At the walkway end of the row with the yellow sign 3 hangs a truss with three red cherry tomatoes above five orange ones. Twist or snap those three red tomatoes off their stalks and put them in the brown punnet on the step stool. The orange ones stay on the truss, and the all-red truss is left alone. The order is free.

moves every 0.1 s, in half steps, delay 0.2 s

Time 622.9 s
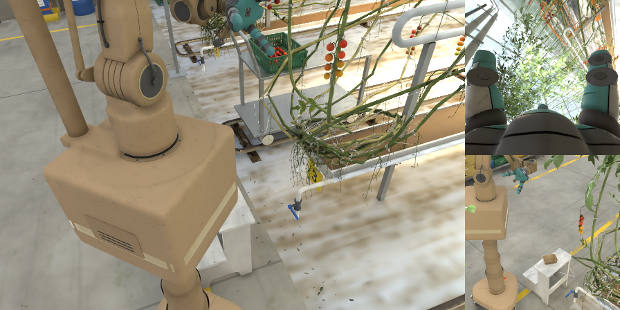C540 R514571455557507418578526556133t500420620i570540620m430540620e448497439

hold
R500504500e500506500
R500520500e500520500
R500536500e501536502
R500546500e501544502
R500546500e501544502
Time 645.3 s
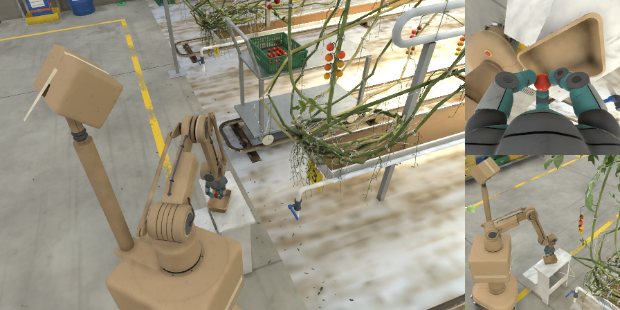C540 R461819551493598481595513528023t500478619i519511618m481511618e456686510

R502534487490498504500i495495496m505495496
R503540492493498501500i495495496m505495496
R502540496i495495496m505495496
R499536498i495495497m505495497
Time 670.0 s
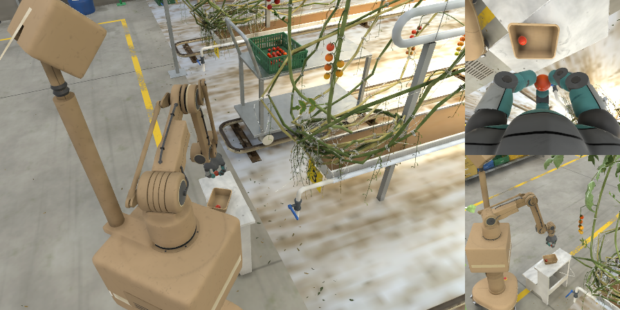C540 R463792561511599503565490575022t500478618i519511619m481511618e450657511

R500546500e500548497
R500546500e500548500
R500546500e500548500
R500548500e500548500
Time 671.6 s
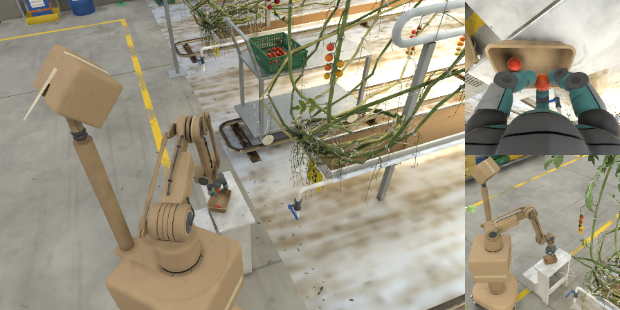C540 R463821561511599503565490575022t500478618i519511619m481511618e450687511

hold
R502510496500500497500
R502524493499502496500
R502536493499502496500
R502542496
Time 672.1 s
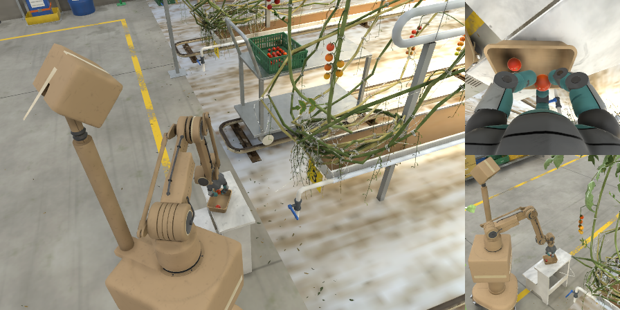C540 R463823560513599503565489575022t500478618i519511619m481511618e450689512

R502540499
R500534500
R500528500
R499520498
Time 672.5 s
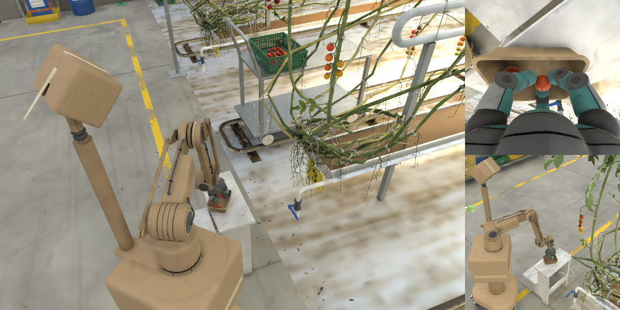C540 R463832560514599502566489575022t500478618i519511619m481511618e450696513

R502514499
R500508500
hold
hold
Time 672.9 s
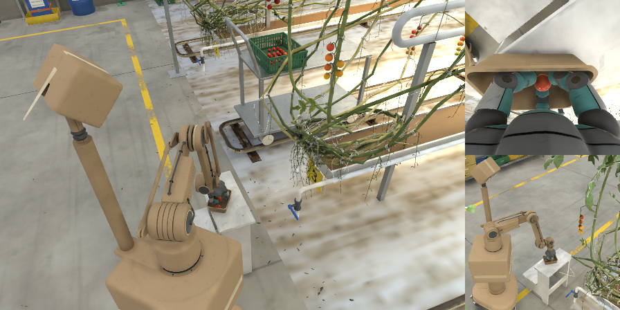C540 R463835560514599502566489575022t500478618i519511619m481511618e450700514

hold
Rt500501500i497498498m504498498
Rt500501500i499500500m501500500
R502496499t500499500i501500500m499500500
R502488499
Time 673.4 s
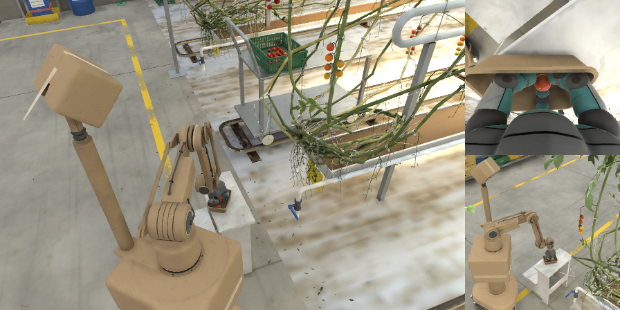C540 R463835560514599502566489575023t500478618i519511619m481511619e450700514

R499476498
R499464498m500500499
R500456500i500500499
R500454500t500499499
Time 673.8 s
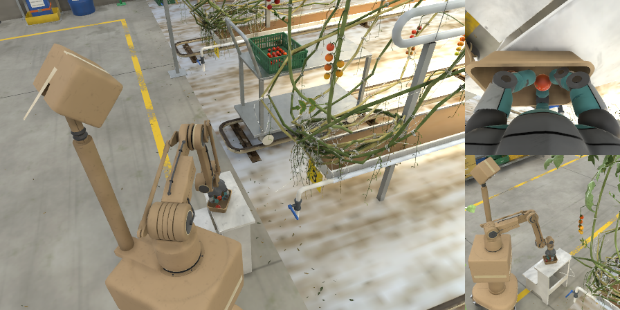C540 R463831560514599502566489575026t500477618i520512619m480512619e450695513

R500458500t500499500
R500466500
R500478500
R500490500i501501500m499500500
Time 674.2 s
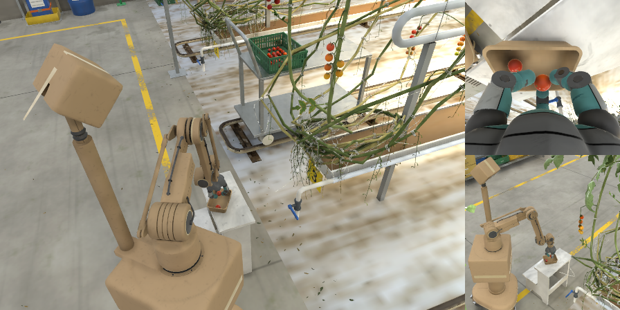C540 R463822560514599502566489575026t500476618i520512618m480512618e450688511

Rt500499501i502501501m499501501
Rm498501501
Rt500499501
R499494498t500499501
R499482498e500482500
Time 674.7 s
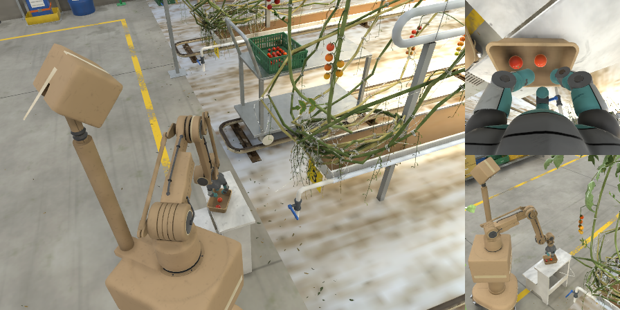C540 R463821560514599502566489575029t500475619i522513619m478512619e450686511

R500466500e498468501
R502452499e499454498
R502448499e499450498
R500452500e499454498
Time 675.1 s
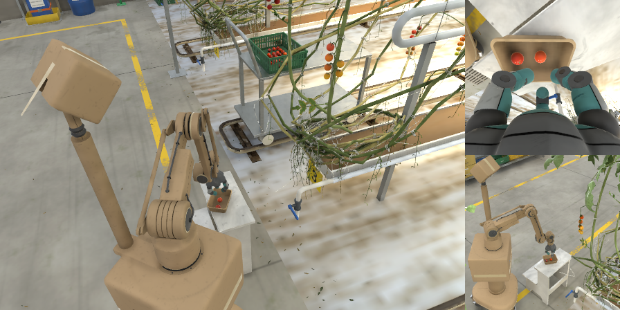C540 R463815560514599502566489575030t500474620i522513619m478513619e450680511

R500460500e499460498
R500460500e498460501
R500458500e498458501
R500468500e498468504
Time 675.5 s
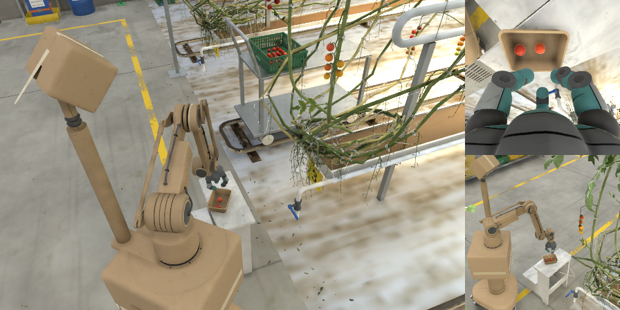C540 R463806560514599502566489575030t500474620i522513619m478513619e450671510

hold
hold
hold
hold
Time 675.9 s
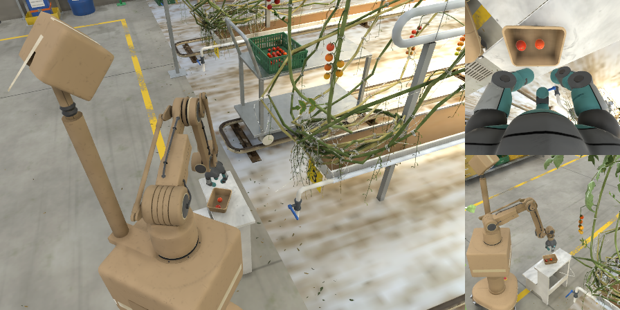C540 R463802560514599502566489575030t500474620i522513619m478513619e450667511

hold
R506480500500504497500t500498500i502501501m498501501
R513460499502510496500t500497500i503502501m497502501
R521438500503516495500
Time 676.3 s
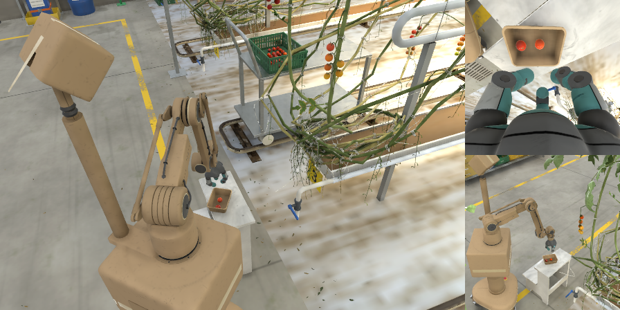C540 R464801560514599502566489574031t500474620i522513619m478513619e450666510

R531422502503522492500i502501500m498501500
R540408503505530490500
R545400500506534489500
R548394500508534488500
